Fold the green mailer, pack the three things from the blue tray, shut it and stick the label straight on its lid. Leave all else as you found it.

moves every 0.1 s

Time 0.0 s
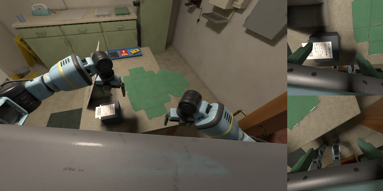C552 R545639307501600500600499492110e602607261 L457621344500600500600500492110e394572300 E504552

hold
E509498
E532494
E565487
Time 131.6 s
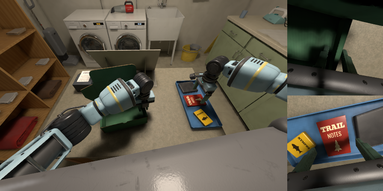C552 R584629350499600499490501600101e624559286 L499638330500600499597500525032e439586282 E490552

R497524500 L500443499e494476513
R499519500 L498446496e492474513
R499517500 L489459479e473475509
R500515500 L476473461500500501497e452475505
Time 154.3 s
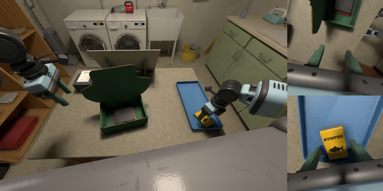C552 R587637318500600500591501542076e638556267 L424586312514599502525498403054e368550254 E490552

R500515500
R500513500e498502504
R499512500e498501504
R500507500
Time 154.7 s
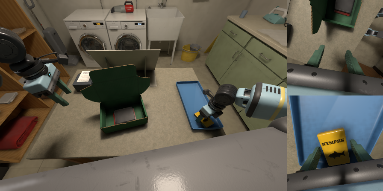C552 R586643318499600500591501542076e637558268 L424586312514599502525498403054e368550254 E490552

hold
R500501499
R500500500500499500494
hold
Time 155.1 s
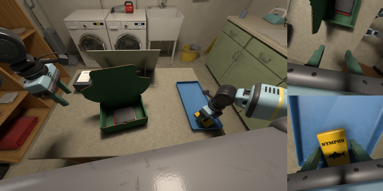C552 R587643318500600500590501543070e637558268 L424586312514599502525498403054e368550254 E490552

hold
R500500500500500500494
hold
R500500500500500500494
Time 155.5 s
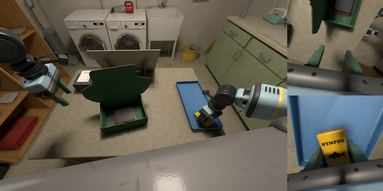C552 R587643318500600500590501543060e637558268 L424586312514599502525498403054e368550254 E490552

hold
R500500500500500500494
hold
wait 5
R500487500
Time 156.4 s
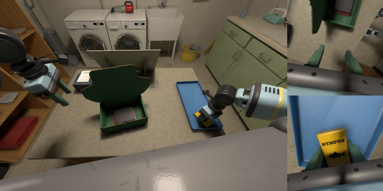C552 R587643318500600500590501543059e637558268 L424586312514599502525498403054e368550254 E490552

R500474500
R500464500
R499459501
R492460501500501500500
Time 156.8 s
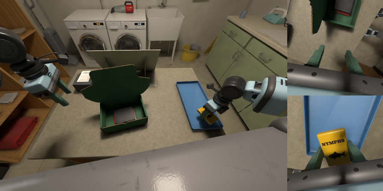C552 R586629318499600500590500543059e639553265 L424586312514599502525498403054e368550254 E490552

R482467501
R466479502500501499500
R453491502500502499500
R447498502499503500500e474514539
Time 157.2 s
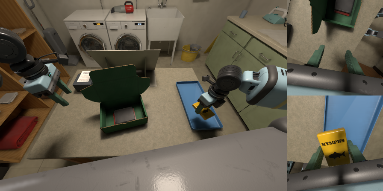C552 R573619319500600500591500541059e634555274 L424586312514599502525498403054e368550254 E490552

R445499503500503501500e470513539
R444499503500503500500e465514539
R443499502500502500500e461514538
R444499502500502500500e459514535
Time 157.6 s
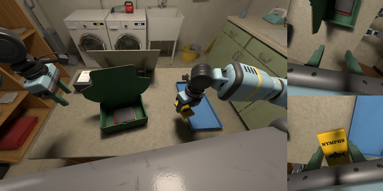C552 R551619320500600500593500537059e619562291 L424586312514599502525498403054e368550254 E490552

R444499502500503501500e456512532
R444498503500503501500e453509529
R445499502500502500500e451508526
R445499502500502500500e449507523
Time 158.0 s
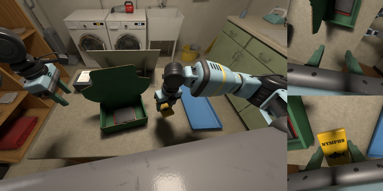C552 R524618321500600499594500533059e599566304 L424586312514599502525498403054e368550254 E490552

R445499502500503500500e448505519
R444498502501503501500e446503515
R444499502501502501500e447502511
R444499502500502500500
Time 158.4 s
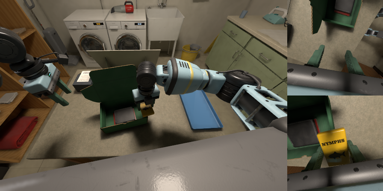C552 R500618322500600500596500530059e575567311 L424586312514599502525498403054e368550254 E490552

R445499503500503500500
R448501503501503501500
R452505502501502501500
R466516501
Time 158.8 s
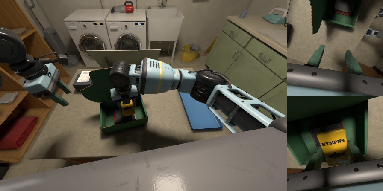C552 R477619324500600500597500526059e552568311 L424586312514599502525498403054e368550254 E490552

R481527501500501500500
R492531501e491511494
R498528500e498510496
R500522500
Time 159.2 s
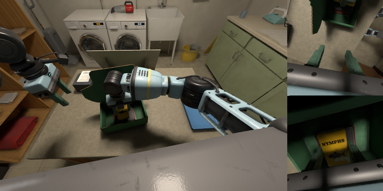C552 R471630324500600500597500525059e546572309 L424586312514599502525498403054e368550254 E490552

R501517500
R500507500
hold
hold
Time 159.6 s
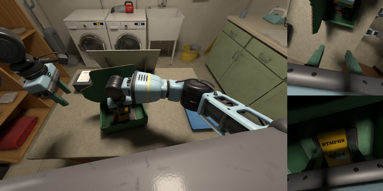C552 R471635324500600500597500525059e546574308 L424586312514599502525498403054e368550254 E490552

R501500500
R501500500500500500515
R500500500
hold
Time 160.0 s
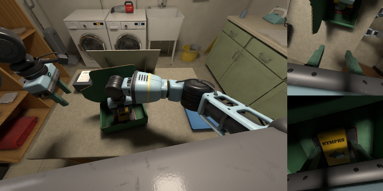C552 R472635324500600500597500525074e546574308 L424586312514599502525498403054e368550254 E490552

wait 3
E508502
E531507
E559514
E577518
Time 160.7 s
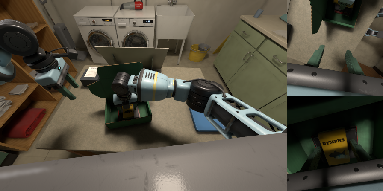C553 R482634326500600500599500515074e554574303 L433586320514599500515498401054e371550268 E496553

E573518
E550512
hold
hold
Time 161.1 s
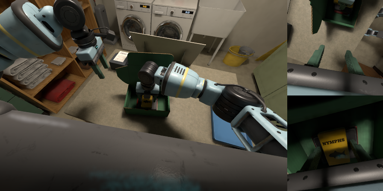C557 R506633329500600500599500490074e571573287 L458585334513599497490498401054e385548300 E510556

hold
hold
hold
hold
R501480500 L500500502
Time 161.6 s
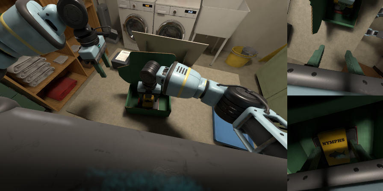C557 R507632328500600500599500488074e571573287 L459584335513599497489498401054e386548301 E511557

R503460500501499501494 L500500505
R510456501504493503500 L503500507
R521466500507485506500 L505501508
R534474499512476510494e557490485 L506501509
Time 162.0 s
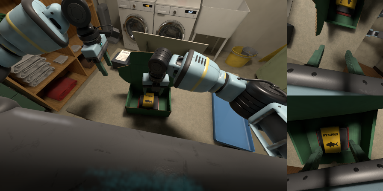C557 R514615328493599508600507505063e581566287 L460585338513599496489498401054e388549302 E511557

R542479499515470513500 L506501510
R546481498517466515494 L507501510
R546483496517465515500 L506501509
R543483496517468514500 L505500508
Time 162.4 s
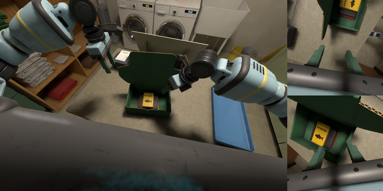C557 R533607327464591521581519555056e610566272 L462585342513599497489498401054e391549305 E511557

R539483497516470513500 L504500508
R537484496515471512500 L504501508
R537485496514472512500 L505501507
R537485496514473512497 L505501507
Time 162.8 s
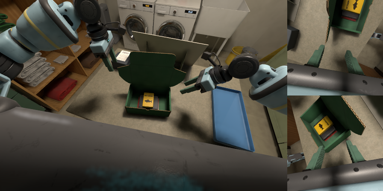C557 R550600325440577520548515587055e626566254 L465586345513599496489498401054e394549307 E511557

R535485498514473512500e508514479 L505500508
R533486501514473511500e498520490 L505500509
R520491513511479508500 L505501510
R505495528506488505500 L505501510
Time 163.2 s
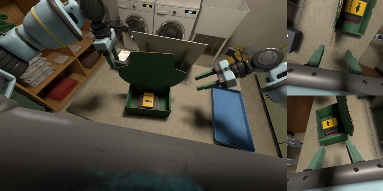C557 R561595327425566510517504599053e626572250 L466586349513599497489498401054e397549309 E511557

R492501539502494502500 L505502509
R486503542501498500500 L505501509
R489503528 L503500506
R495501511
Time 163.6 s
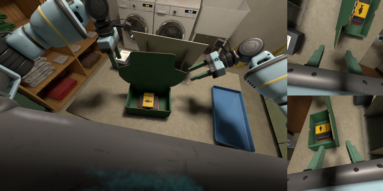C557 R557596342423564507511502599053e616572263 L469586352513599496489498401054e401549310 E511557

hold
hold
R491509502500501500493 L502513501500500500492
R481517504 L504526502
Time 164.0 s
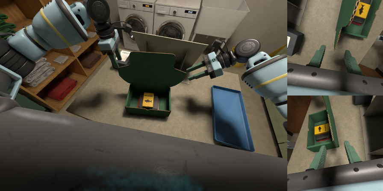C557 R555598343424564508512502599046e615573264 L469590353513599496489498401046e401550310 E511557

R477520505 L505531503e502511500
R479517505 L504526503e502508500
R487511502 L503516501
L501506500
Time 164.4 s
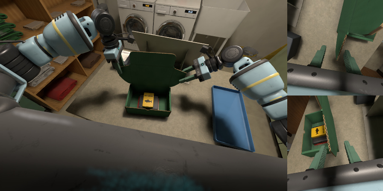C557 R548604344424564508512502599046e611576266 L471599353513599496489498401046e402554310 E511557

R500500500
R500501500500500500460 L500500500500500500460
R500500500500500500460 L500500500500500500460
R500500500500500500460 L500500500500500500462
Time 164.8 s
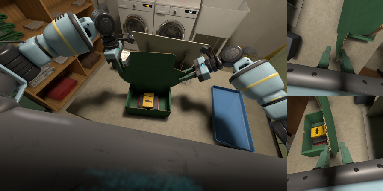C557 R548604344424564508512502599018e611576266 L471599353513599497489498401017e402554310 E511557

hold
hold
hold
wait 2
R500500497501508499500 L500500496501492500500
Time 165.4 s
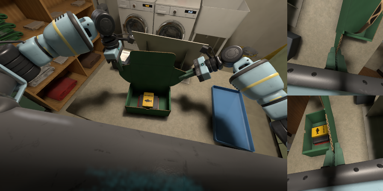C557 R548604344423564508512502599002e611576266 L471599353513599497488498401002e402554310 E511557

R499501493502517499500e521503477 L500500492502484500500
R498501489502524499500 L501500488502476500500
R496502487501529499500 L502501487502470499500
R494502488501530500500e517507472 L503501487502469499500
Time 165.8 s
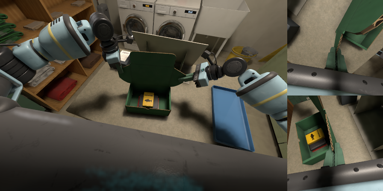C557 R547604341431564535545499589002e620578254 L471599349514599504522501402002e398555308 E511557

R493502489501528500500e507513479 L504501488501471499500
R493502490500527500500e499516485 L504501490501472499500
R491503491500527501500 L505502490501472499500
R490503493501527501500 L506502490502472499500
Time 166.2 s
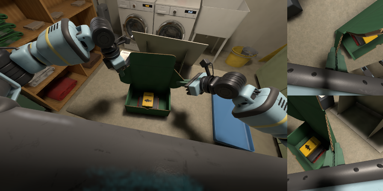C557 R544604337449562559574497567002e621584247 L472599344512599511556503417002e396556307 E511557

R490504493502527501500 L507503490503471499500
R489504494503529502500 L508503490503470498500
R488505494504532502500 L510504490504468497500
R487506495506532503500 L510505489506467496500
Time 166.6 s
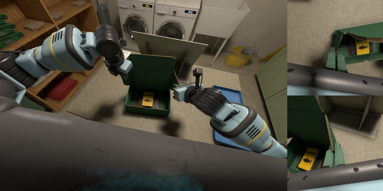C557 R539605333483556581597496523002e607600247 L477600339508597523589504454002e399559308 E511557

R487507495508531504500 L510507489509468495500e509508503
R489508494510527505500 L509508489511473494500
R492509494512521504500e466521491 L507509489512479494500
R495510494512514503500e481513488 L504510490513486495500
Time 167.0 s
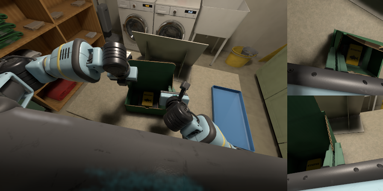C557 R534607330515540590599501483002e588613244 L481603334504592540600499493002e403563308 E511557

R498510494512507502500e493509486 L501511491513492497500
R499510494512503501500e500506485 L499511492512497498500
R500510494511502500500 L498511493511499499500
R501511494512500499500 L498512493513500499500
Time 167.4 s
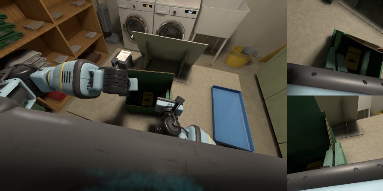C557 R533611327521522595597505478002e587616238 L481607330505582557600495498002e402568306 E511557

R502513493515498497500 L497516492517501500500
R502512494513498497500 L497514492514502501500
L498508496506501501500
R501503500501501501500
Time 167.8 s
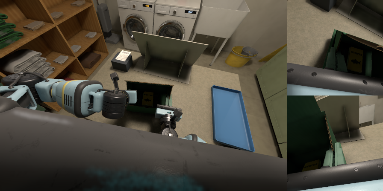C557 R533614325518503598598505482002e590616233 L480611327508569572600495495002e401573304 E511557

hold
hold
L499502501499499500500
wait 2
R502501500499500501500 L500500500500500500500
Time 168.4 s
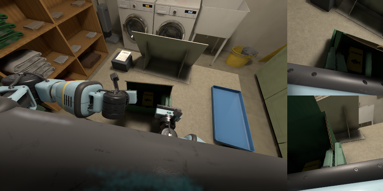C557 R533614325519503598598505481002e589616233 L480611327508569572600494495002e401573304 E511557

hold
hold
hold
R501502501 L500500501500500500520
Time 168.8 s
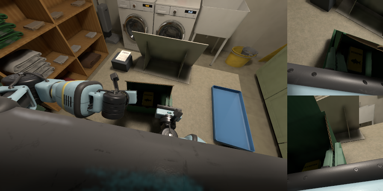C557 R533614325518503598598505482002e590616233 L480611327508569572600495494003e401573304 E511557

hold
hold
hold
L500496496499500500500
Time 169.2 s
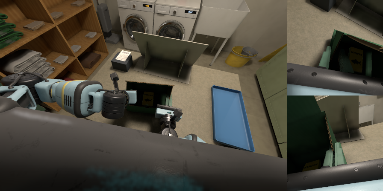C557 R533614325519503598598505481002e589616233 L480611327508569572600495494022e401573304 E511557

L498484486498500501500
L498472482496505504522
R501502500 L500465488491513510500
L500462494486520515500e498460512
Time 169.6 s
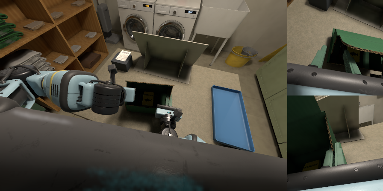C557 R533614325519503598598505481002e589616233 L480599321509577564598504481044e401568306 E511557

L497459492483526518500
L495460489481529519520e495453507
L500463494481531519500e501451507
L509468503482534518500e511459508
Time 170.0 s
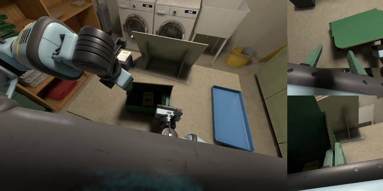C557 R533614325519503598598505481002e590616233 L479584318508591541581518444064e400548310 E511557

L521478512484537515500
L529487518485540511500
L532492520487540509500
L532493521488540508500e540491512
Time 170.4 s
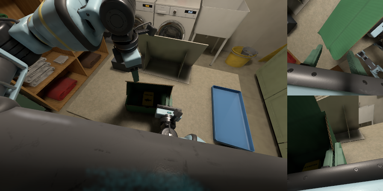C557 R533615325519503598598505481002e590616233 L492577326506599512525511404064e412541314 E511557

L531497519489536508500e539484509
L528502517491529506500e537487506
L523510514495518503500
L516519508498508501510
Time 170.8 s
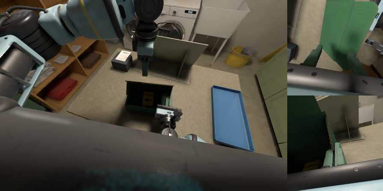C557 R533615325518503598598505481002e589616233 L502580332500600499489499401064e427537318 E511557

L507518498
L501515491501501500517
L498518488
L498522488
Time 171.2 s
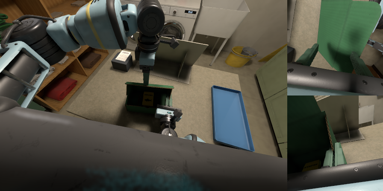C557 R533615325518502598598505481002e590616233 L503587329500600500487500401083e428541318 E511557

L499526491
L499529495
L499528500
L500525504
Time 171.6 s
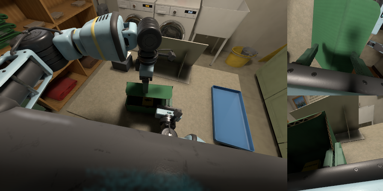C557 R533615325518503598598505481002e590616233 L503597326500600499487499401084e427547318 E511557

L500523508e500507500
L501520510
L501518510
L501518509
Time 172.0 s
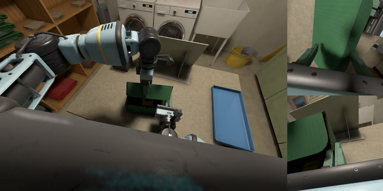C557 R533615325519503598598505481002e590616233 L504604329500600499487499401083e428550317 E511557

L500522508
L500524505
L500516503
L500507502
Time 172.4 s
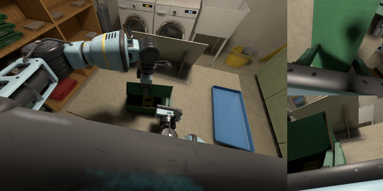C557 R533615325519503598598505481002e589616233 L504611331500600499487499401083e428554317 E511557

hold
hold
hold
hold
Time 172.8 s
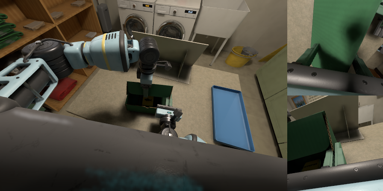C557 R533615325519504598598505481002e589616233 L504612331500600499487500401083e428554317 E511557

R500501500500500501511
hold
hold
hold
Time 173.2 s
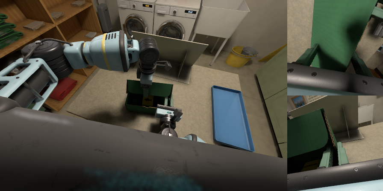C557 R533615325519504598598505481014e589616233 L503612331500600500487500401083e428554317 E511557

R499500497
R496499483
R494498467 L500501500
R498494458e507502477 L500503498
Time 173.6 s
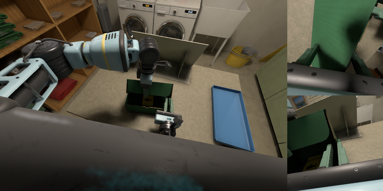C557 R532614315519504598598506481013e589618228 L504612331500600500487500401084e428554317 E511557

R507488457e515498476 L500505497
R525484467500500500500e529491477 L499509495
R541484478499500500513e542482479 L499512492
R544486488494500501500e542477486 L499514491
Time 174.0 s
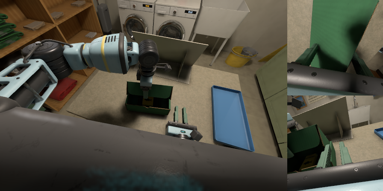C557 R544608302518506598598505481026e601614219 L503613330501600503487503401085e427555317 E511557

R535489496487499502500e532479493 L499516491
R520493511481499502500e513490509 L499515492
R508496525477499502500 L499512495
R504498527475498503500 L499511496
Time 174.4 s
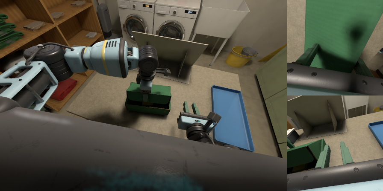C557 R552605308516535592598503481026e609608222 L503616327500600502487502401084e427556317 E511557

R508498521473497503500 L499511496
R513498510471497503500 L499512496
R516498497469498504500e506484531 L499513497
R517498485469498504500 L499513496497500501509
